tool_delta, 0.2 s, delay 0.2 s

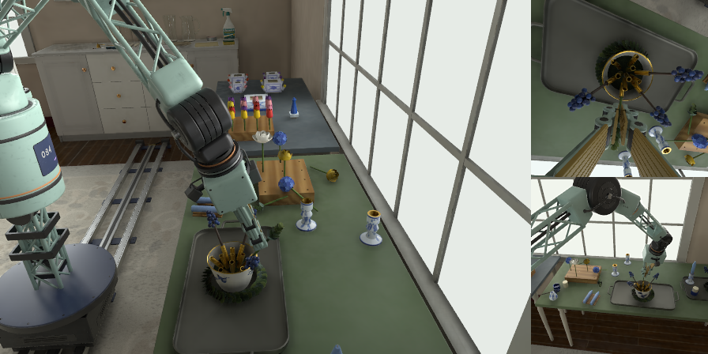R -32 553 719, 26 94 22, -23 -16 96, 4. Base. Camera 689, -1 48 88, 100 3 0

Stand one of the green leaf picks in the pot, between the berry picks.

R508501506500500500496 B500500500
